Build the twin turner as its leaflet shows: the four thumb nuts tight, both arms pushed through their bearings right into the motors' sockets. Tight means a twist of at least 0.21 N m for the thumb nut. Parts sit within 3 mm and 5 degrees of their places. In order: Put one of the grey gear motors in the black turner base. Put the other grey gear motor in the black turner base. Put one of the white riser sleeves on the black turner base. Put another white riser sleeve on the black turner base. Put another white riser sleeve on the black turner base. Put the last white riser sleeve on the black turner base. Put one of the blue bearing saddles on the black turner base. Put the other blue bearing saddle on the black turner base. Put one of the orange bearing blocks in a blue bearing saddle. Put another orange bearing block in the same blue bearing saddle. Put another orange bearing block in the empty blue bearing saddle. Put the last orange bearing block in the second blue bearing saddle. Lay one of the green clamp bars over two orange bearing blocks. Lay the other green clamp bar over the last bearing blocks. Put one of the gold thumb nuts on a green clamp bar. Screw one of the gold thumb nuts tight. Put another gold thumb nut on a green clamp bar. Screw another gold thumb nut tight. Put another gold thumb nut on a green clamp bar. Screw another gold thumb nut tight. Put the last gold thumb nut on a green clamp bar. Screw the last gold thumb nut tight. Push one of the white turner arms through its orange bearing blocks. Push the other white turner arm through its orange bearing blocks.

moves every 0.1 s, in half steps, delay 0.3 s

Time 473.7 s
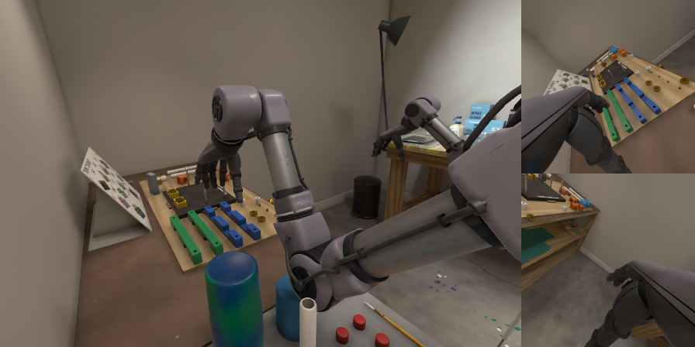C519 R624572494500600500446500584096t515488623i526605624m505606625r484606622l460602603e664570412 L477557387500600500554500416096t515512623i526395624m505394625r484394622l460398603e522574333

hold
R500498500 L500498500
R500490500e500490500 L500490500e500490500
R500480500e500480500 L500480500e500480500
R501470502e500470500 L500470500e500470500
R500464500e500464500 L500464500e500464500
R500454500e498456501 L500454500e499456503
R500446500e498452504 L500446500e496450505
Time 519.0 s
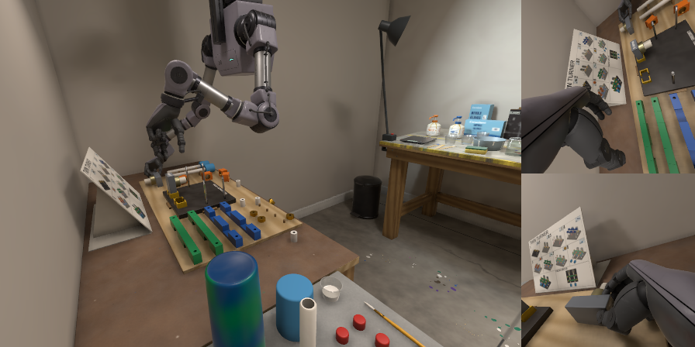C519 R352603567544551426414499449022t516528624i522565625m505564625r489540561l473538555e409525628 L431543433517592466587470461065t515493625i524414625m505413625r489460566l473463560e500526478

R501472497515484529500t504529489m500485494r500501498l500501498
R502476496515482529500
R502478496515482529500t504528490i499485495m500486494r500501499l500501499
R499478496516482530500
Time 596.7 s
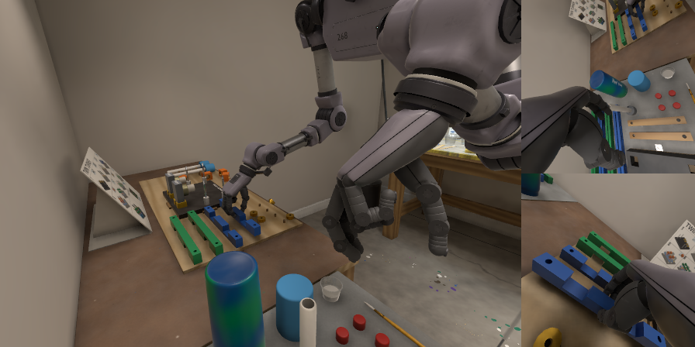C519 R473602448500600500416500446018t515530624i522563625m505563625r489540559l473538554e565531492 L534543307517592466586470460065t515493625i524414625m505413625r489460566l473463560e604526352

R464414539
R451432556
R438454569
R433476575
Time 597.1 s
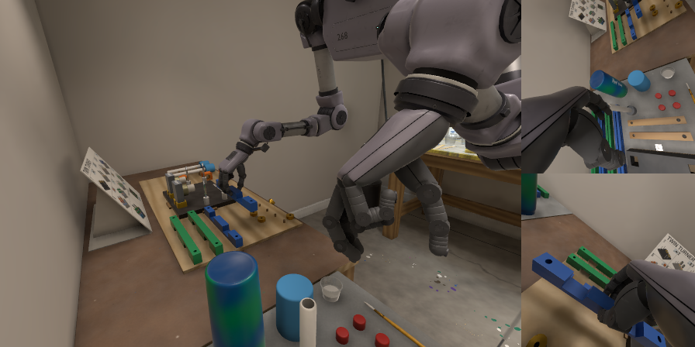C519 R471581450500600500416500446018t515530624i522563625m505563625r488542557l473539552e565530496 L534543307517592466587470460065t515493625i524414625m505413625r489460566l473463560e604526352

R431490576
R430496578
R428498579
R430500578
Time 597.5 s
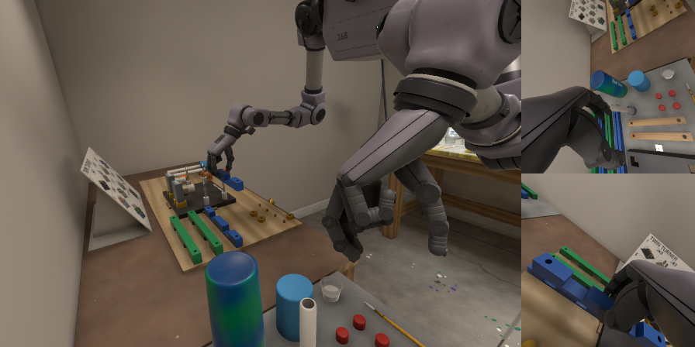C519 R460571464500600500416500446018t515530624i522563625m505563625r488542557l472539552e549525520 L534543307517593466587470460065t515493625i524414625m505413625r489460566l473463560e604526352

R431500576
R430500578
R430502578
R433504575
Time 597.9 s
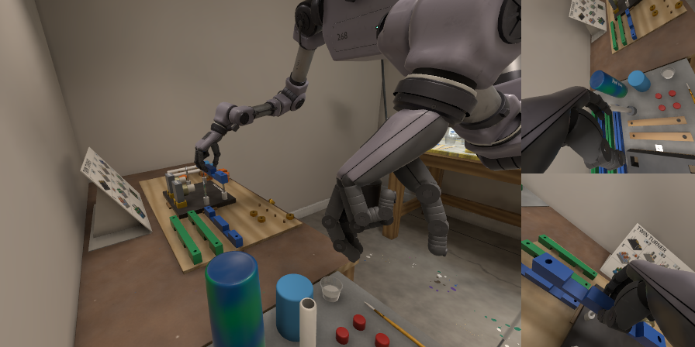C519 R447570478500600500416500446018t515530624i522563625m505563625r488542557l472539552e532511539 L534543307517593466587470460065t515493625i524414625m505413625r489460566l473463560e604526352

R442508564
R455514551
R471518532
R487518516
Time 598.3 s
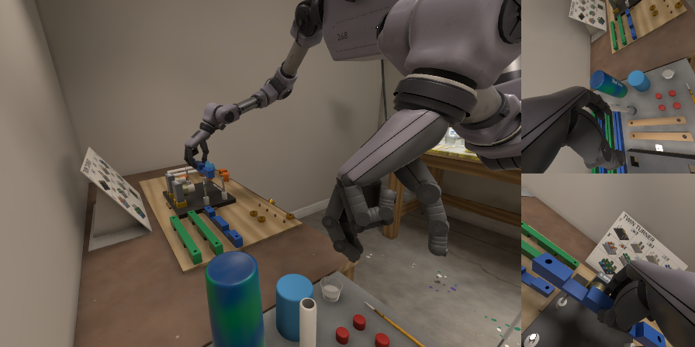C519 R430571496500600500416500446018t515530624i522563625m505563625r488542557l472539552e520500546 L534543307517592466587470460065t515493625i524414625m505413625r489460566l473463560e604526352

R495514506
hold
hold
hold
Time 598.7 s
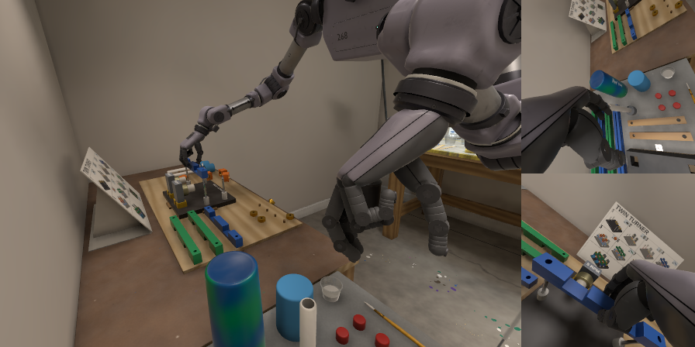C519 R423574504500600500416500446018t515530624i522563625m505563625r488542557l472539552e516500544 L534543307517592466587470460065t515493625i524414625m505413625r489460566l473463560e604526352

hold
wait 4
R498504501
R497508502
R497508502
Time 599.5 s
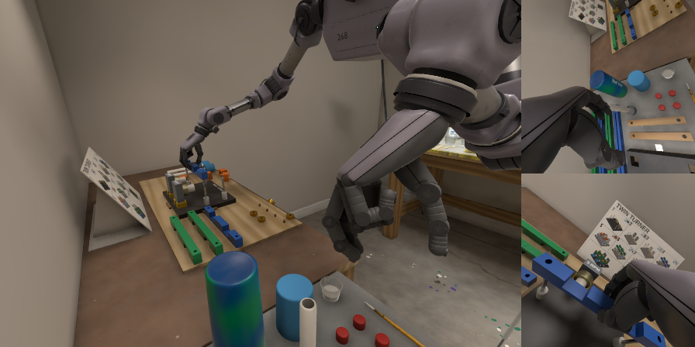C519 R423575504500600500416500446018t514530624i522563625m505563625r488542557l472539552e516501543 L534543307517592466587470460065t515493625i524414625m505413625r489460566l473463560e604526352

R498506501
R499504498501500502500
hold
R501502497
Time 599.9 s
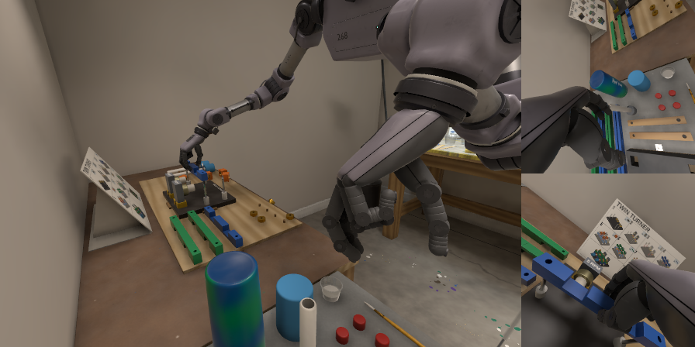C519 R423577505500600500416500446018t514530624i522563625m505563625r488542557l472539552e516502542 L534543307517592466586470460065t515493625i524414625m505413625r489460566l473463560e604526352

R502502499
R503502501
R502500503
R499504503
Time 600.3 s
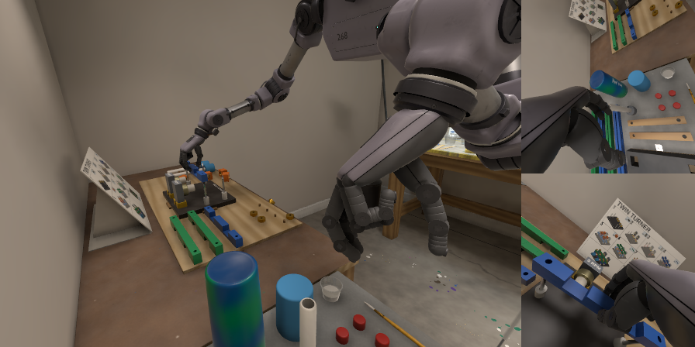C519 R423578504499600500416500446018t514530624i522563625m505563625r488542557l472539552e517503541 L534543307517592466587470460065t515493625i524414625m505413625r489460566l473463560e604526352

R498506501
hold
hold
hold
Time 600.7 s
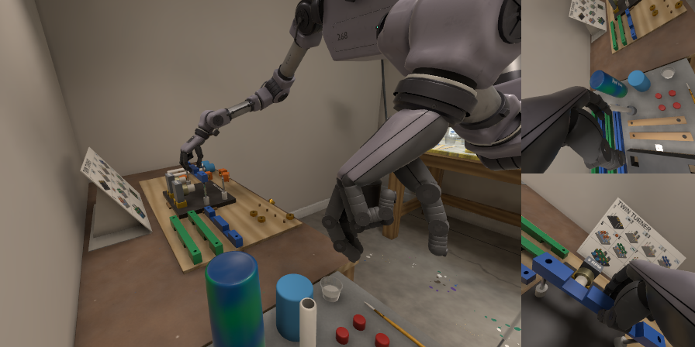C519 R423578505499600500416500446018t515530624i522563625m505563625r488542557l472539552e517503541 L534543307517592466587470460065t515493625i524414625m505413625r489460566l473463560e604526352

hold
R500500500
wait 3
R499506498t505530487r500501499l500501499
R499514498497500499500
R500514500
R499508503
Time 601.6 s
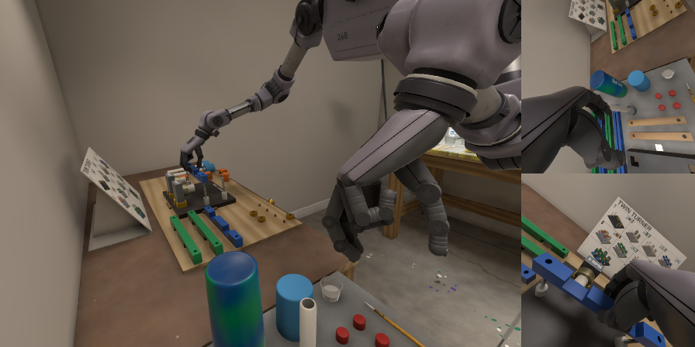C519 R423579504499600500416500446018t515530624i522563625m505563625r488542556l472540552e517504541 L534543307517592466587470460065t515493625i524414625m505413625r489460566l473463560e604526352

R498504501
R499502498
R501502497
R502500499
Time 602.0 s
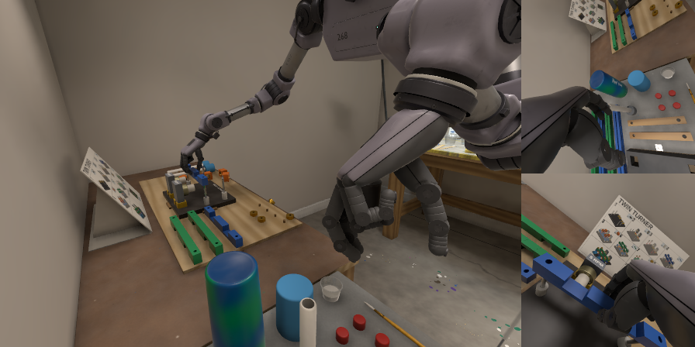C519 R423581504500600499416499446018t515530624i522563625m505563625r488543556l472540551e517506539 L534543307517592466586470460065t515493625i524414625m505413625r489460566l473463560e604526352

hold
R501502502
hold
R500504500
hold
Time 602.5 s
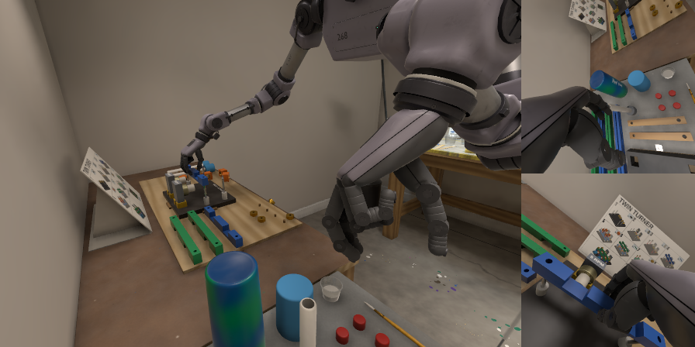C519 R423582504500600499416499446018t515530624i522563625m505563625r488543556l472540551e517506539 L534543307517592466587470460065t515493625i524414625m505413625r489460566l473463560e604526352

hold
hold
hold
hold
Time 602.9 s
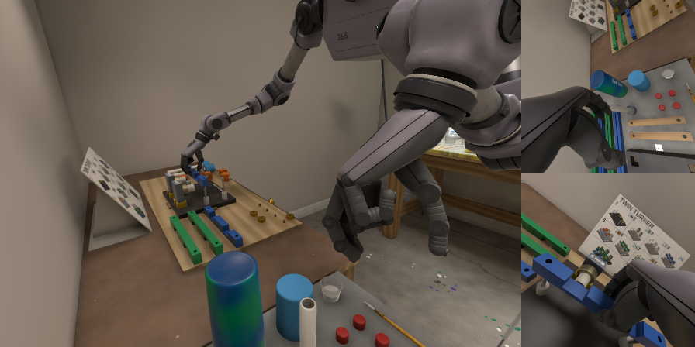C519 R423582504500600499416499446018t515530624i522563625m505563625r488543556l472540551e517506538 L534543307517592466587470460065t515493625i524414625m505413625r489460566l473463560e604526352

R498522501
R498544501
R502554499
R500548500
R500536500
R500526500t503523492i499487496m500489496
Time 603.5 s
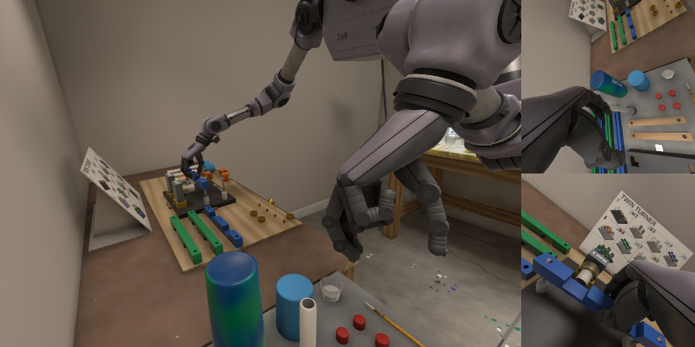C519 R423587504500600499416499446018t515530624i522563625m505563625r488543556l472540551e517509535 L534543307517592466586470460065t515493625i524414625m505413625r489460566l473463560e604526352

R500512500t501508498i500496499m500496499
Rt500499500i500501500m500501500
hold
Ri500501500m500501500
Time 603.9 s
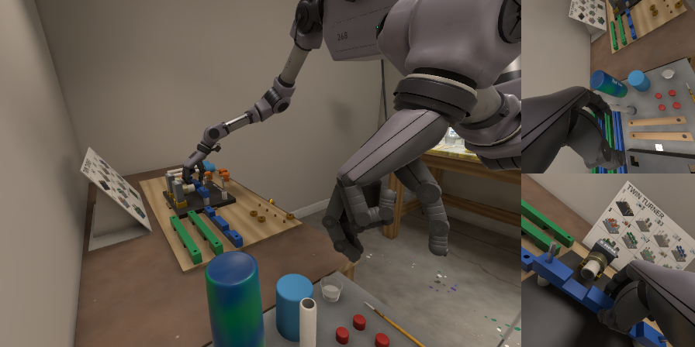C519 R423595504500600499416499446018t515530624i522563625m505563625r488543556l472540551e516514529 L534543307517592466586470460065t515493625i524414625m505413625r489460566l473463560e604526352

Rt500500499i500501500m500501500
Rt500498500i500503500m500503500
Rt500495500i501506500m500506500r500499503l500499502
Ri500504500m500504500r500498506l501498505
R500494500t500498501r500497507l501497506
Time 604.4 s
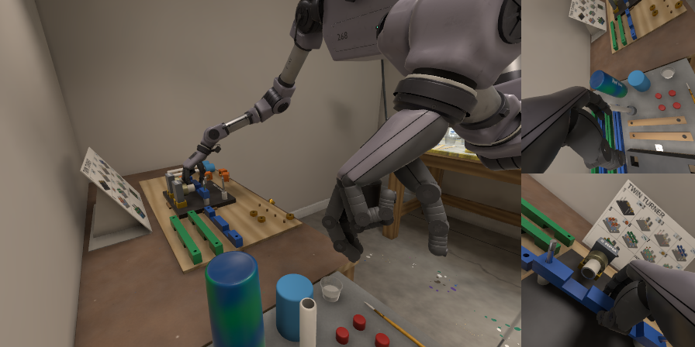C519 R423595504500600499416499446022t515528624i522565626m505565625r488543556l472540551e516514529 L534543307517592466587470460065t515493625i524414625m505413625r489460566l473463560e604526352

R500470500r500498506l500498505
R500444500t500499500i500502500m500502500r500499504l500500504
R502426499r500500503
R506422491
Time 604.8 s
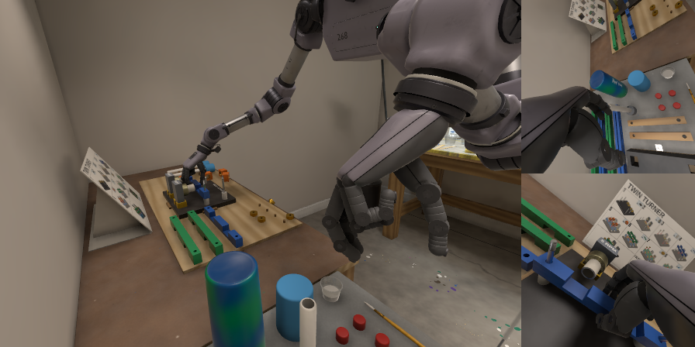C519 R423595504500600499416499446032t515523624i523570626m505570625r489541561l473538555e516514529 L534543307517592466586470460065t515493625i524414625m505413625r489460566l473463560e604526352

R523446460
R541478426
R551498409
R551500409
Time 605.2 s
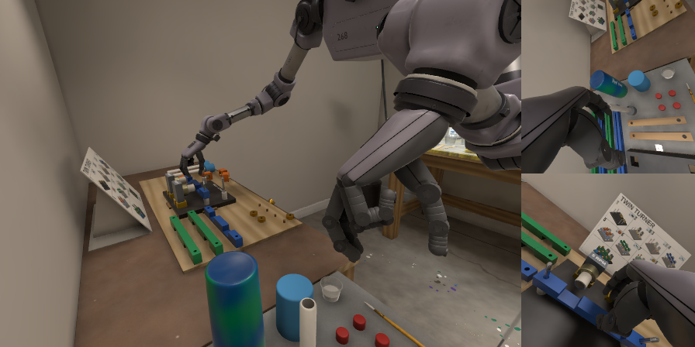C519 R423583504499600499416499446034t515523624i523572626m505572625r489540565l473538559e517506539 L534543307517593466587470460065t515493625i524414625m505413625r489460566l473463560e604526352

R553500411
R554500409502500499500
R551500409
R550500410
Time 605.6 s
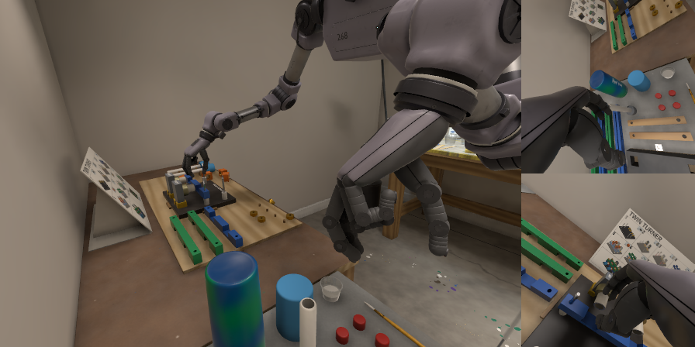C519 R433578487499600499416499446035t515522624i523572626m505572625r489540566l473538559e525513535 L534543307517592466587470460065t515493625i524414625m505413625r489460566l473463560e604526352

R550502410
R551504412
R551510409
R551520412
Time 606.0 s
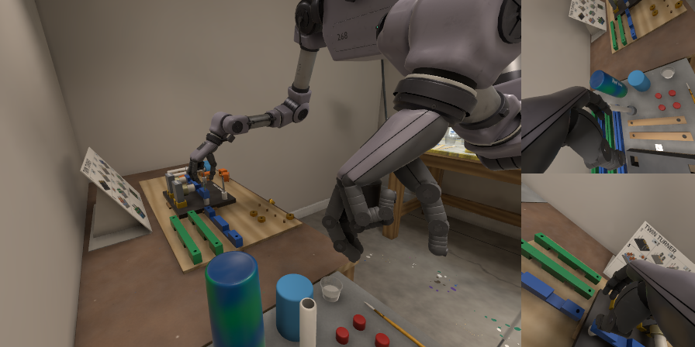C519 R443578470500600500415500447035t515522624i523572626m505572625r489540566l473538559e536525519 L534543307517592466586470460065t515493625i524414625m505413625r489460566l473463560e604526352

R544540423
R538556435
R523562460
R511560480
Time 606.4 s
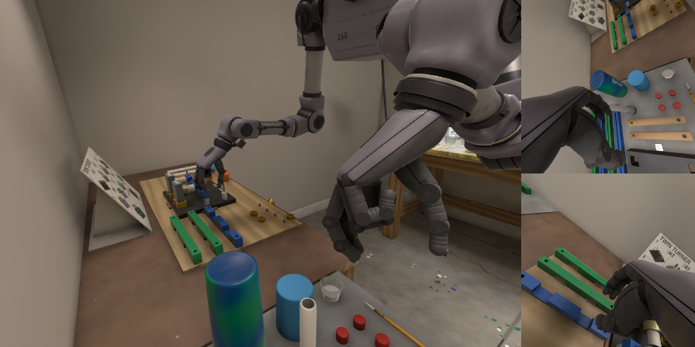C519 R454580449500600500415500447035t515522624i523572626m505572625r489540566l473538559e548533497 L534543307517592466586470460065t515493625i524414625m505413625r489460566l473463560e604526352

R505550494
R502532499500500500500
R501516502
hold
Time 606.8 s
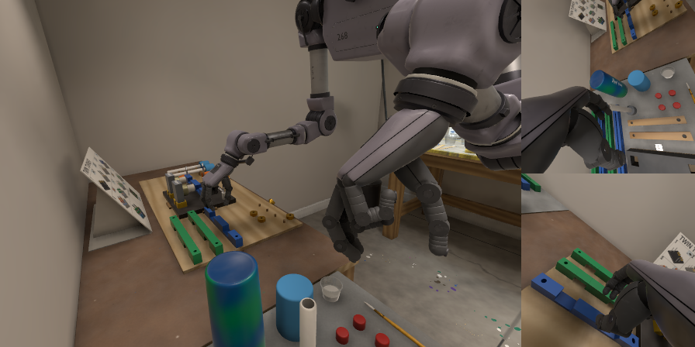C519 R460591440500600500416500446035t515522624i523572626m505572625r489540566l473538559e553534484 L534543307517592466586470460065t515493625i524414625m505413625r489460566l473463560e604526352

hold
R500500500
hold
hold
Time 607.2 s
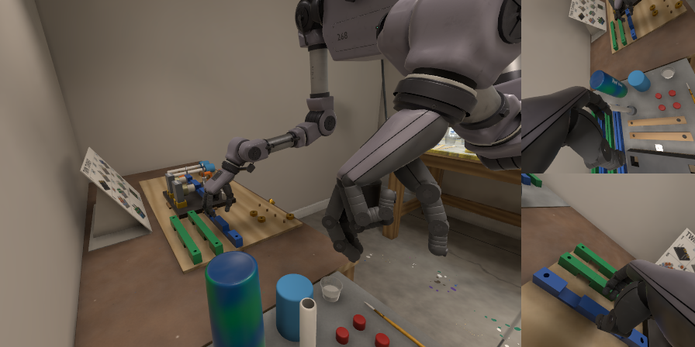C519 R460597439500600500416500446035t515522624i523572626m505572625r489540566l473538559e553534484 L534543307517592466586470460065t515493625i524414625m505413625r489460566l473463560e604526352

R497518499
R497538499t500501500i500497500m500498500
R497542499t500505500i499494500m500494500
R498538501t500508500i499491500m500491500
R498528501t500510500
R501522502t500503501i499493500m500494500
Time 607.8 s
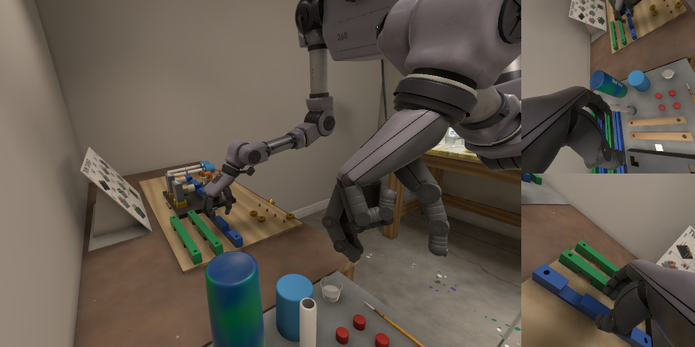C519 R460600439500600500416500446035t515522624i523572626m505572625r489540566l473538559e552534483 L534543307517592466587470460065t515493625i524414625m505413625r489460566l473463560e604526352

Rt501504499i500496499m500497499
Rt502517494i499491496m500492496r500500498l500500498
Rt504528489i499486495m500488494r500500497
R500502500t504530488i499485495m500487494r500500497l500500497
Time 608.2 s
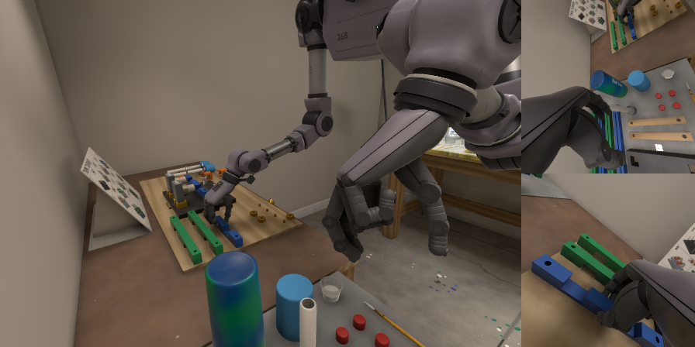C519 R460607439500600500416500446021t514528625i522564626m505564626r489540566l473538559e550534483 L534543307517592466587470460065t515493625i524414625m505413625r489460566l473463560e604526352

Rt504530488i499484495m500486494r500500497
R500496500i499484494r500500497l500500498
R501470502r500500497l500500498
R503440505r500500497l500500498
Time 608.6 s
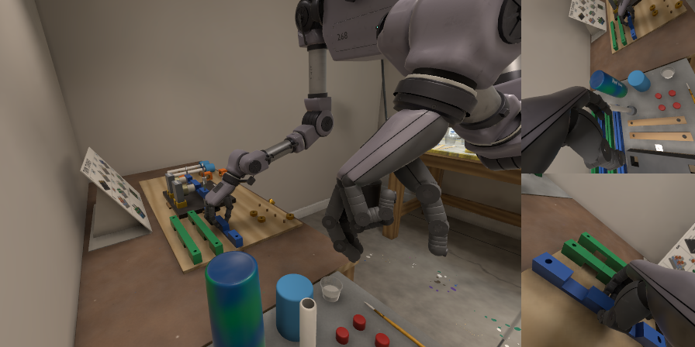C519 R460608440500600500416500446018t515530624i522563625m505563625r489540563l473538557e550534483 L534543307517592466587470460065t515493625i524414625m505413625r489460566l473463560e604526352

R514418517
R526408528t504528488i499485494m500487494r500501498l500501498
R531408535
R531412535t503527489r500501498l500501498
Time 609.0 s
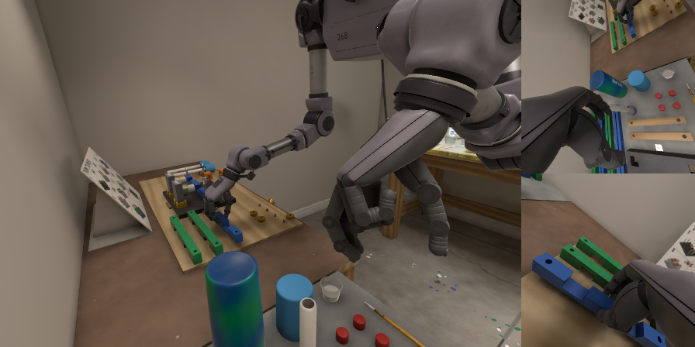C519 R460602440500600500416500446018t514530624i522563625m505563625r489540559l473538554e552534484 L534543307517592466587470460065t515493625i524414625m505413625r489460566l473463560e604526352

R528422530t504528489m500486494r500501498
R524436525t504529488i499484494r500501499l500501499
R515454519
R509470513
